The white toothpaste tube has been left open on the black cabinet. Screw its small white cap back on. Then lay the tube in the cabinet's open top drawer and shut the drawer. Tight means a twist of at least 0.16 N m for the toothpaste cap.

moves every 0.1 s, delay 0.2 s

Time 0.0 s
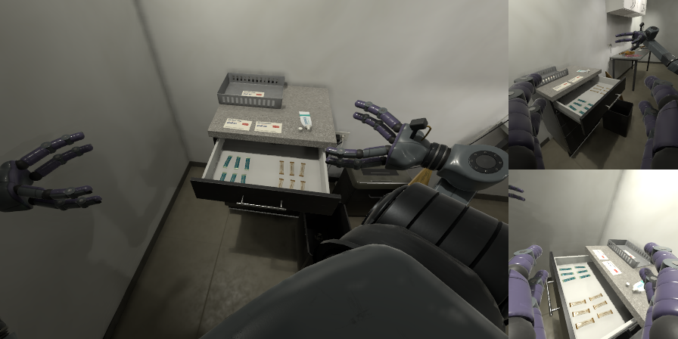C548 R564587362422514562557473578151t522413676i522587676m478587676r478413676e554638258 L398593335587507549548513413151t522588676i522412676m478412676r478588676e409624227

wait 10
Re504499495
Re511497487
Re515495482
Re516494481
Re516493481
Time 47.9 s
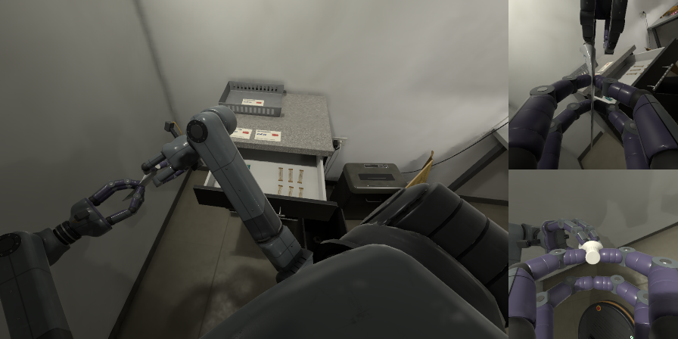C548 R429619350425565491533549581012t522484654i522516655m478507654r478493654e531637284 L411631346567502574561556443000t522507676i522489676m478491675r478508675e433637212

R495504498495503498500
R495504496491507498500
R495504496489508497500
R494503496489508497500
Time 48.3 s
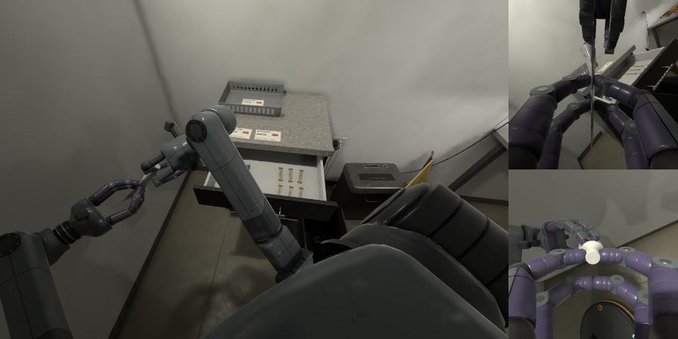C548 R429619350425565490536553577012t522484654i522516655m478507654r478493654e529637282 L411631346567502574561556443000t522507675i522489676m478492675r478508675e433637212

R494503497490508498500
R495504497491507498500
R495504497492506497500
R495504497494504498500e500499503
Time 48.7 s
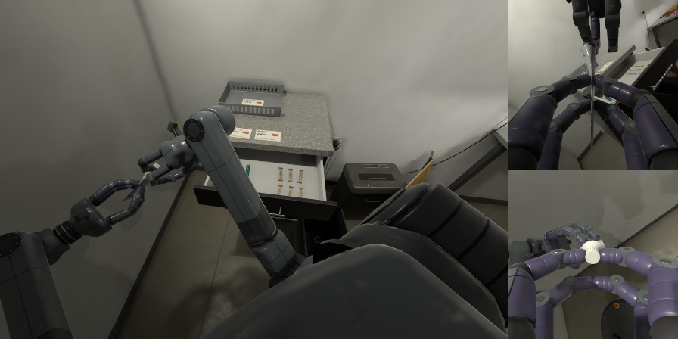C548 R428618349425565491546562563012t522484654i522516655m478507654r478493654e525636279 L411631346567502574561556443000t522507675i522489676m478492675r478508675e433637212

R495504498496502498500e503500505
hold
hold
hold
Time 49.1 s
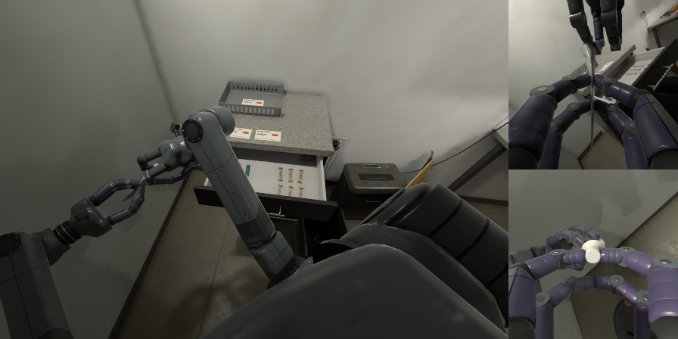C548 R428618348425566491551566555012t522484654i522516655m478507654r478493654e525636280 L411631346567502574561556443000t522507675i522489676m478492675r478508675e433637212

R502498499t500509496i500484491m500486491r500514491 Li500536478m500528485
R507493499t500503499i500494498m500495498r500505498
R506494500t500499500i500501500m500501500r500499500
R502497501501499500500t500498499i500502500m500502500r500498500
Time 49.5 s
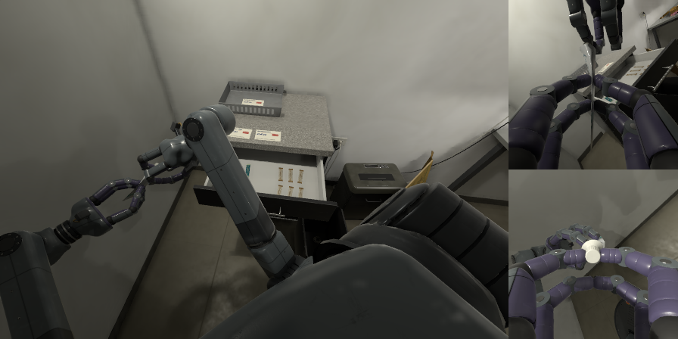C548 R430617348426566490551566555012t522484655i522515655m478507655r478493655e525636280 L412630347567502574560556444000t522507676i522489676m478491675r478508675e434637212

R499499501503500503500t500497500i500503500m500504500r500496500
R498500500506501508500t500496500i500504500m500504500r500496500
R498501500513503515500t500490501i500509500m500514501r500486501
R498502501519505520500t500492502i500506500m500513501r500487501
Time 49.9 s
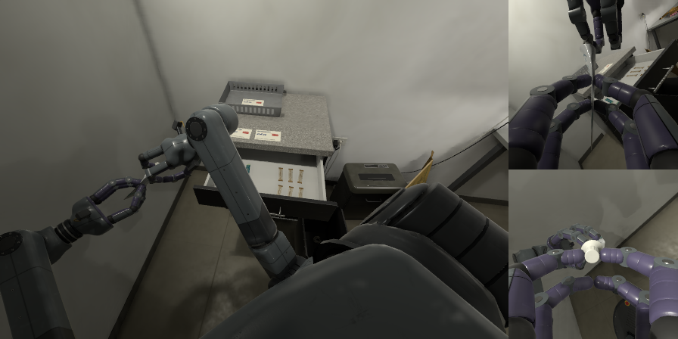C548 R430616348422562494548566558019t522480655i522519656m478511655r478489655e528637277 L412630347568501574560557444000t522507676i522489676m478491675r478508675e434637212

R498503502523507523500t500498501m500511501r500489501
R497503502524509523500
R497502502522510520500
R497502502518509516500
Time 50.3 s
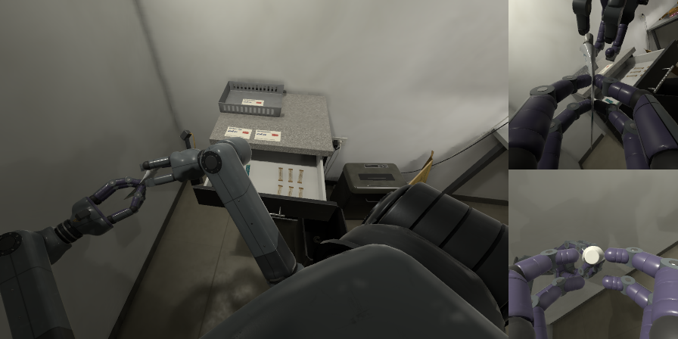C548 R428616350407533517534557574030t522475656i522524656m478523656r478476656e540638254 L412629347568501573560557444000t522507676i522489676m478491675r478508675e433637213

R499502501511506510500
hold
hold
hold
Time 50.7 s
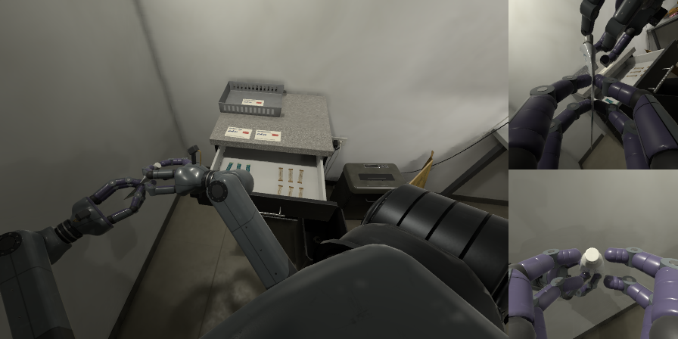C548 R427616351406514530533549581029t522476656i522524656m478524656r478476656e546636244 L412629347568501573560557444000t522507676i522489676m478491675r478508675e433637213

R500501500506494501500t500504500i500497500m500497500r500503500
R500502501513489502500t500506500i500495500m500495500r500505500
R502502504514488502500m500495500r500505500
R502501504512488502500t500504500i500495500m500495500r500505500
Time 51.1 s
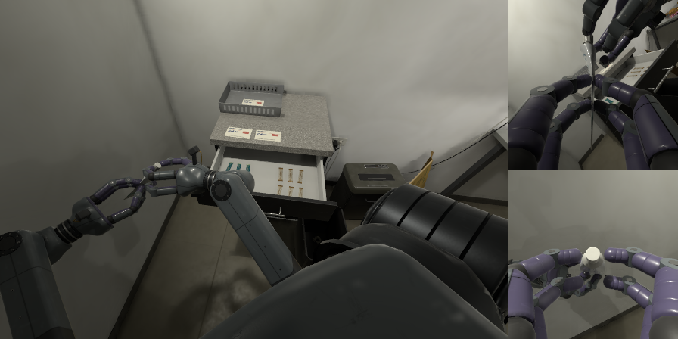C548 R427617351403511523525541588024t522479656i522522656m478522656r478478656e553637252 L412629347568501573560557444000t522507676i522489676m478491675r478508675e434637213

R501500501508492501500i500495500m500495500r500505500
R500499500t500502500i500495500m500495500r500505500
Rt500497500i500499500m500495500r500505500
Ri500501500m500495500r500505500
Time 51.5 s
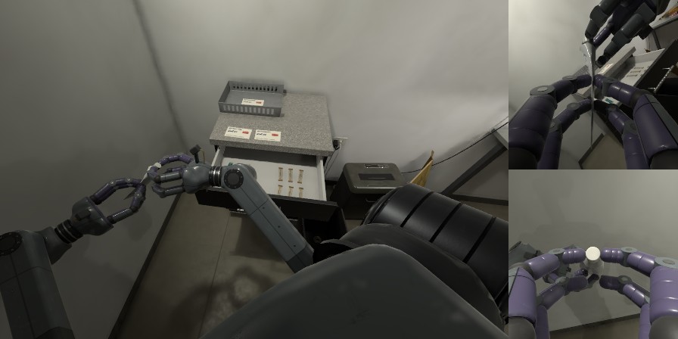C548 R427617352401507513515530594016t522482656i522517656m478516656r478484656e560638261 L412629347568501573560557444000t522507676i522489676m478491675r478508675e433637212

Rm500495500r500505500
Rm500495500r500505500
Rm500495500r500505500
Rt500502500i500499500m500498500r500502500
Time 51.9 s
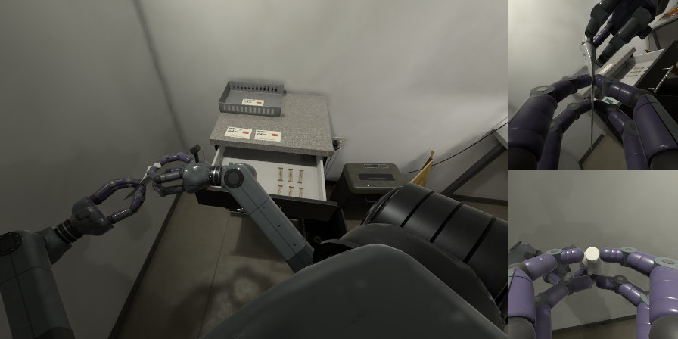C548 R427617352401507513515530594020t522479656i522518656m478511656r478489656e559638261 L412629347568501573560557444000t522507676i522489676m478491675r478508675e433637212

Rt500508497i500491495m500493495r500507495
Rt500505500i500496500m500497500r500503500
Ri500499500m500497500r500503500
Rt500505498i500493497m500493497r500507497
